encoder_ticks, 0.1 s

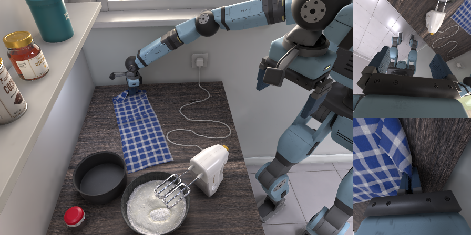R joints 61 54 -109 24 -56 49 -19, 566 -852 22, 13 -10 -99, -32 -95 5, 3. L joints 103 8 -82 80 -79 102 -107, 588 -43 530, 0 0 -100, 0 -100 0, 94. Torso joints 469. Camera 982 139 842, -41 -59 -70, -81 59 -2
2745,2665,809,2325,1415,2603,1837,3,3217,2143,1113,2955,1148,3204,835,94,469

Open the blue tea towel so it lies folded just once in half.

2746,2664,802,2322,1408,2600,1842,5,3217,2142,1113,2955,1148,3204,835,94,469
